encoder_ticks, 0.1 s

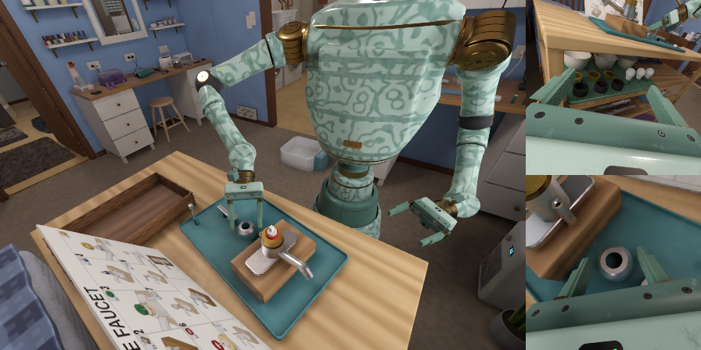R joints 71 55 -108 106 13 -33 -94, 512 -208 40, 65 36 -67, 48 -88 0, 70. L joints -32 18 1 92 -58 59 -148, 270 210 -26, 74 -67 -7, -67 -74 6, 110. Torso joints 353. Base. Camera 867 89 567, -67 -42 -61, -47 88 -8
2860,2672,822,3256,2193,1672,981,70,1686,2254,2057,3092,1387,2717,369,110,353,0,0,2048

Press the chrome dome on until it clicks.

2837,2659,833,3233,2172,1676,994,70,1686,2254,2057,3092,1387,2718,368,110,353,0,0,2048
